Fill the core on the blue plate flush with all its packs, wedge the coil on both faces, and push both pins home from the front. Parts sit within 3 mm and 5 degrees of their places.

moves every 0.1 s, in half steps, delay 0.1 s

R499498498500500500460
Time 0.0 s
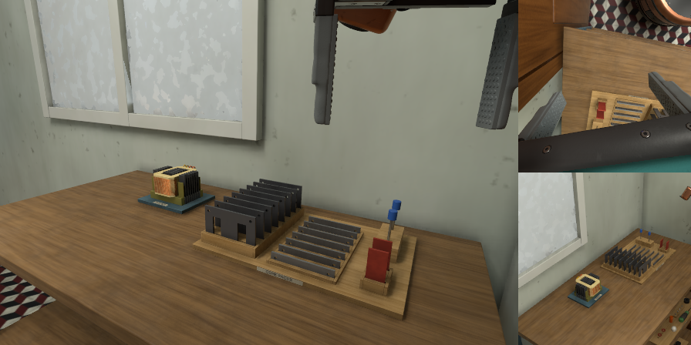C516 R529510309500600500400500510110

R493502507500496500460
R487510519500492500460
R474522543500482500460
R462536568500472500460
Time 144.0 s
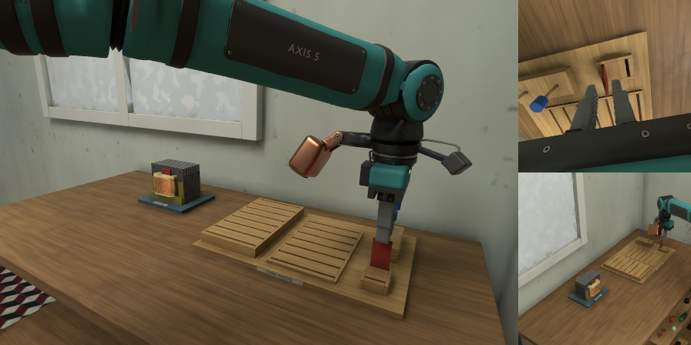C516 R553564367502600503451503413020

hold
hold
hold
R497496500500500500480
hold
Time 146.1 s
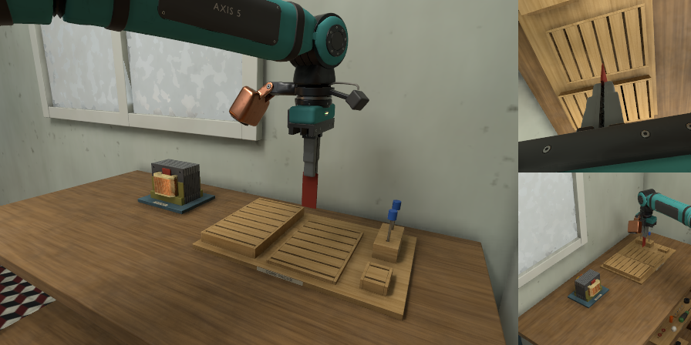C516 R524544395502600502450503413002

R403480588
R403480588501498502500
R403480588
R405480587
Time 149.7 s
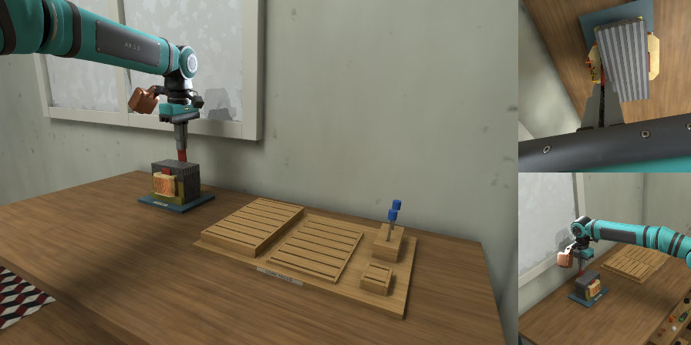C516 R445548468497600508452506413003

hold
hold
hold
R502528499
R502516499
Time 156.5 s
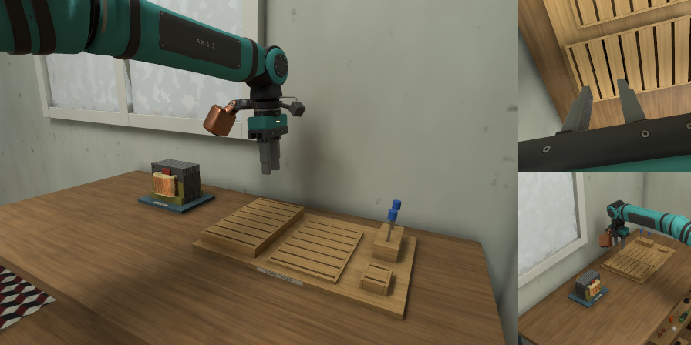C516 R510552425509599495451500413034

R602496423497500495500
R604498422497500495500
R604496422498500494500
R602496423495500493500
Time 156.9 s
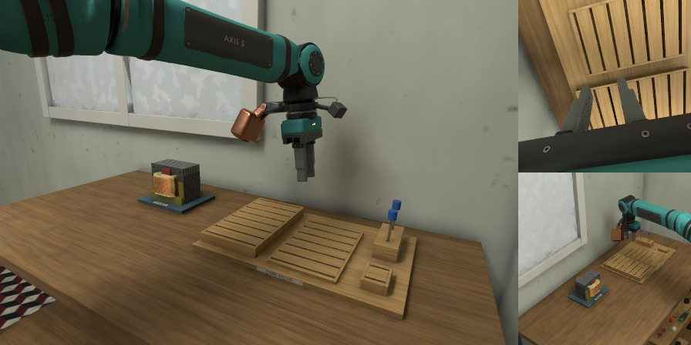C516 R529552411512599493451500413034

R602496423495500493500
R602496423
R602498423498500494500
R601500424498500494500
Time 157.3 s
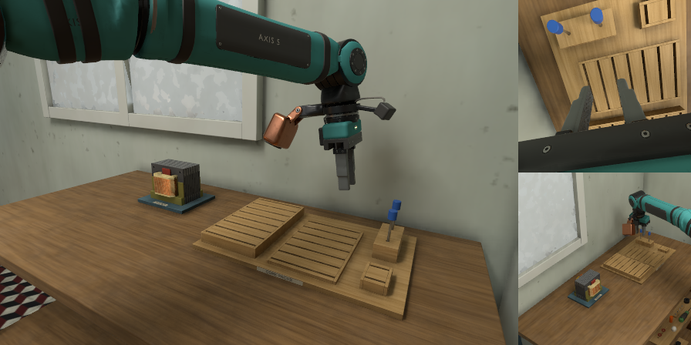C516 R548552398514599491451500413034

R584508436497500495500
R565514449
R536520472
R515518487
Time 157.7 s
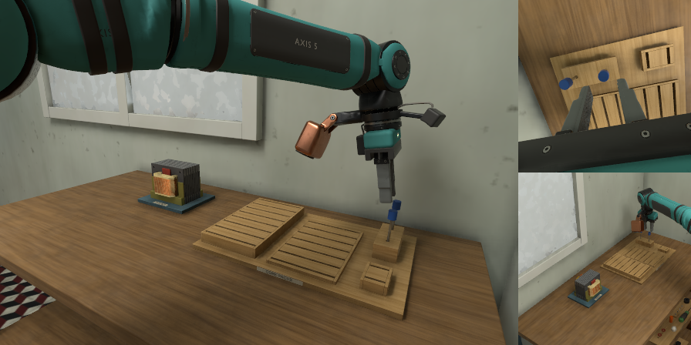C516 R563554387516598490451499413034

hold
hold
hold
hold
R499508498
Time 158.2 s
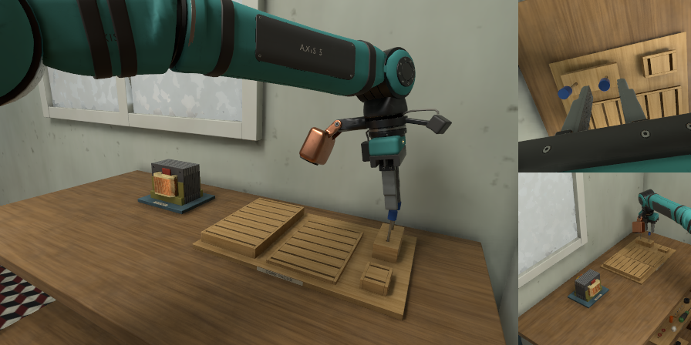C516 R564556386517598490451499413034

R500520497502500503500
R500528497
R500526497
R497516500
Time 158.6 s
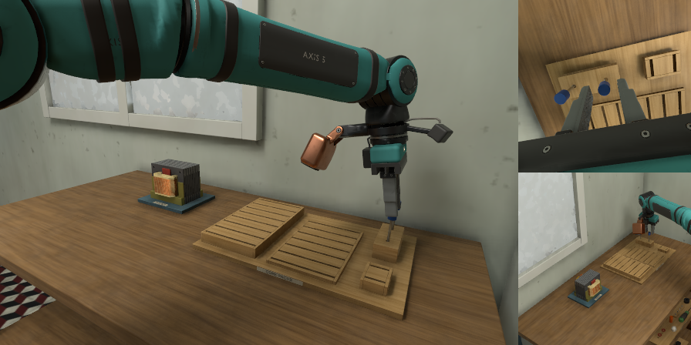C516 R565560386515598491451499413034

hold
hold
hold
R499496498500500500466
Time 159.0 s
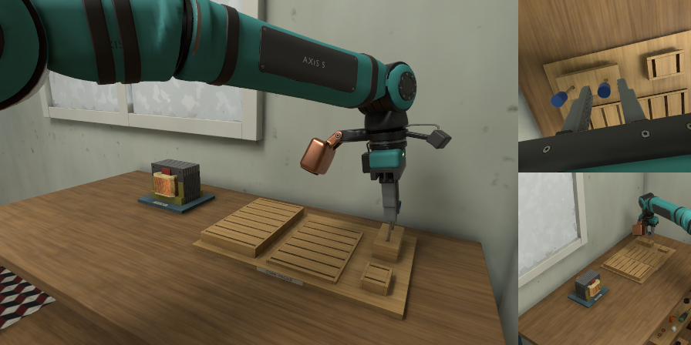C516 R564562386515598491451499413034

hold
hold
hold
R498488497
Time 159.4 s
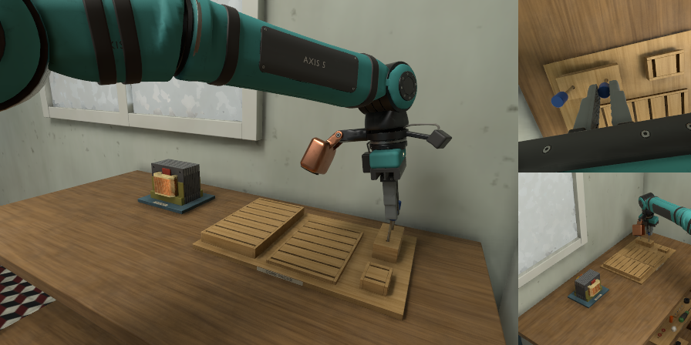C516 R564562386515598491451499413014

R498472497
R497442500
R497410500502502499500
R475404503509508499500
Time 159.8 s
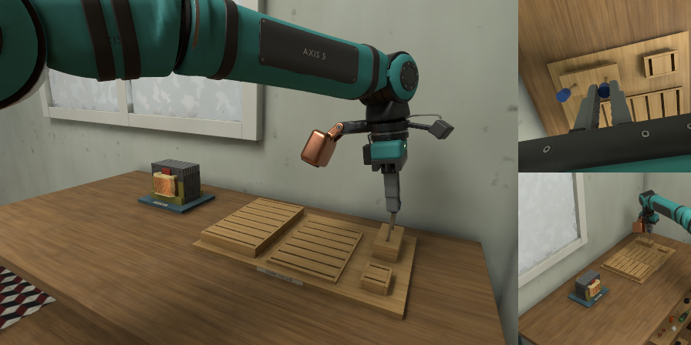C516 R564556386515598491451499413014

R435428509518516497500
R401460516527522496500
R382484520533524494500
R382498520535526495500
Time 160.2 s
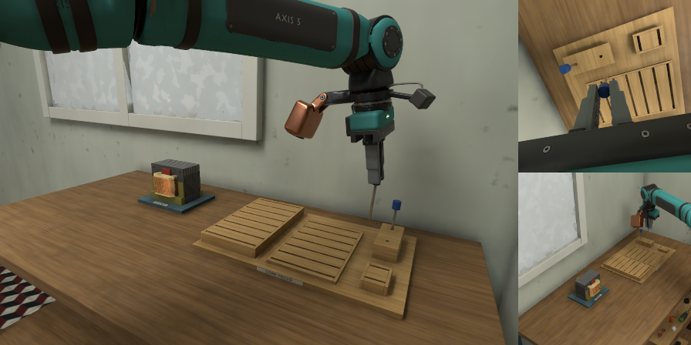C516 R553545388516599500443510419014

R382504520535528495500
R383504522534528493500
R386504522533528491500
R386502522533528491500
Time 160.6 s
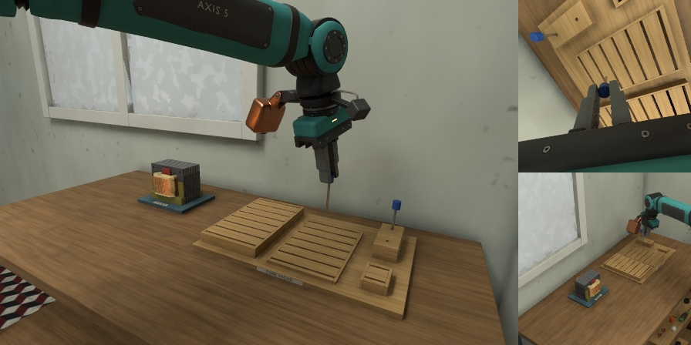C516 R532546392522596517431528434014

R387504521533530491500
R387504521534530493500
R389504522533530494500
R388504525533530494500
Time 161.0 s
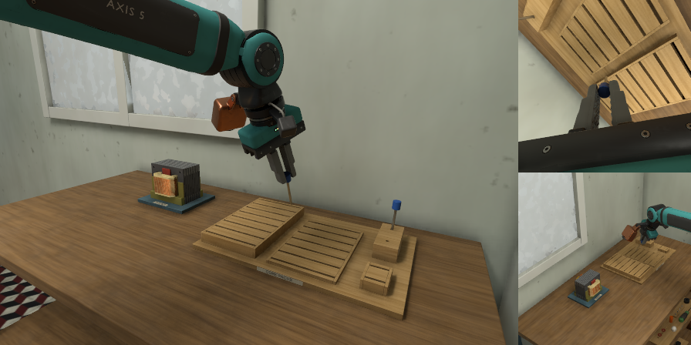C516 R512547396532590531422543455014

R388506525531530492500
R388506525533528494500
R388506525533528494500
R388506528534528496500
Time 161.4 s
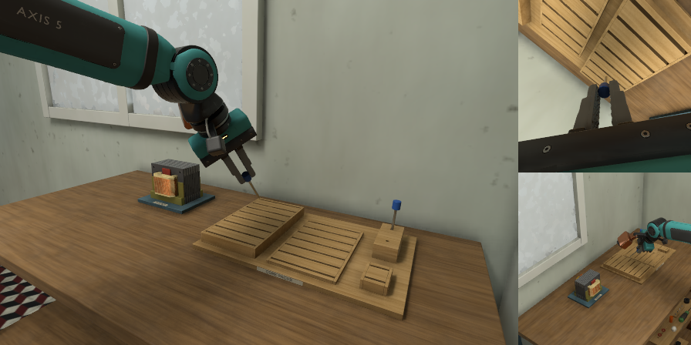C516 R492548401542581541417553480014

R386508529535526497500
R386508529536524499500
R387510531537524501500
R390510531537522503500
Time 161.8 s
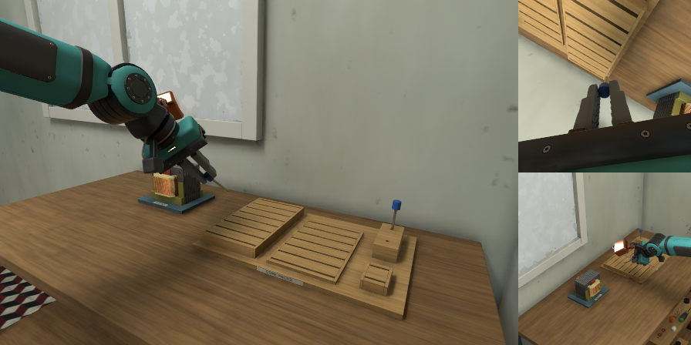C516 R472550406551571549417556506014

R395510532535520505500
R400510532535516505500
R403512532536514506500
R404512531537512508500
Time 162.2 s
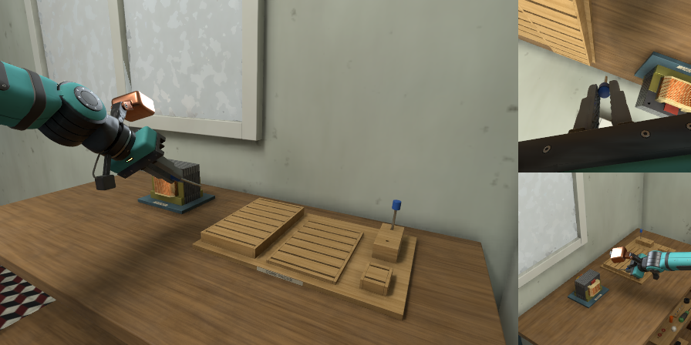C516 R454552412556560557418550528014

R405510533539510509500
R408510533539506509500
R409512535538504512500
R412512535539502514500
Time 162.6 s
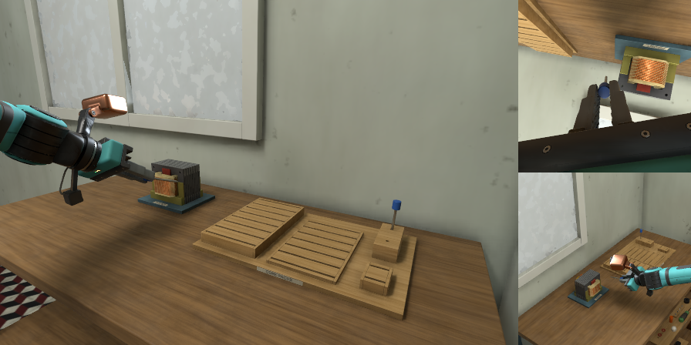C516 R437555418557549567418537543014

R414512534542500514500
R417510534542498514500
R421508534542496514500
R430508532542494514500
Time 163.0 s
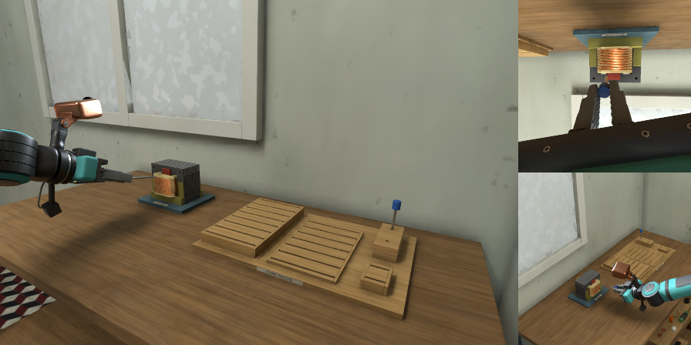C516 R421557425553535577415518550014

R444506535538494512500
R464504543529494509500
R484502543516496506500
R500500534
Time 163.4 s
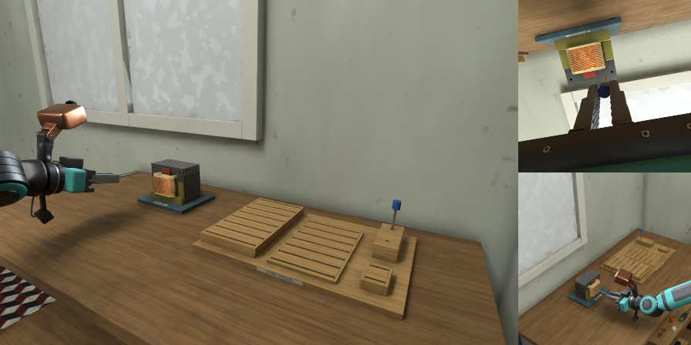C516 R412559432548522585413502549014

R505498518
R505496507
hold
hold
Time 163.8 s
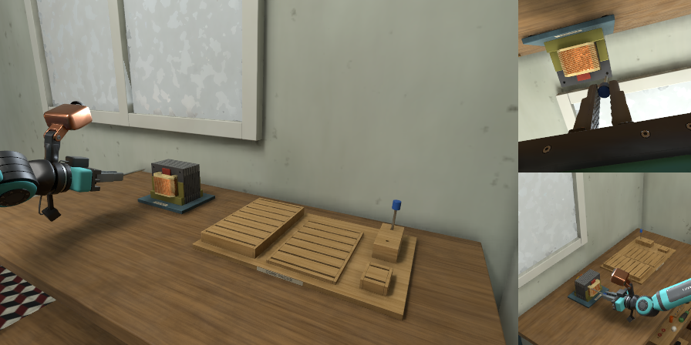C516 R413559435548521585413500549014

hold
hold
R502498499
hold
hold
R500498497
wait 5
R505498507
R510498517
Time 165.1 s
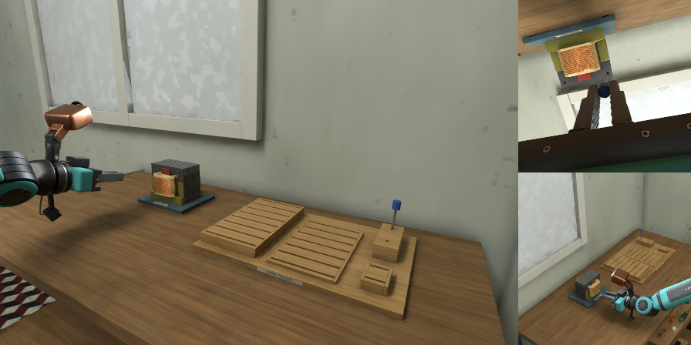C516 R413559435548521585413500549014

R515498528
R518498532
R515496528
R512498521
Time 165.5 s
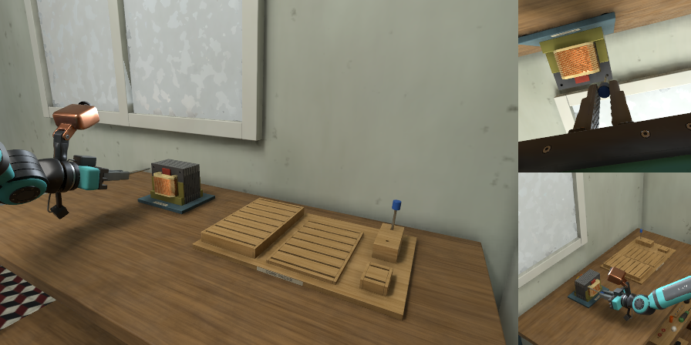C516 R415559440548521585413500549014

R508496514
R507496510
R505496507
hold
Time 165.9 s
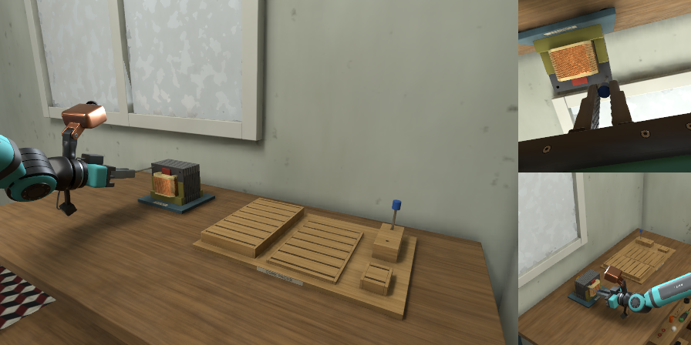C516 R417559443548521585413500549014

hold
hold
R506498508
R512498521
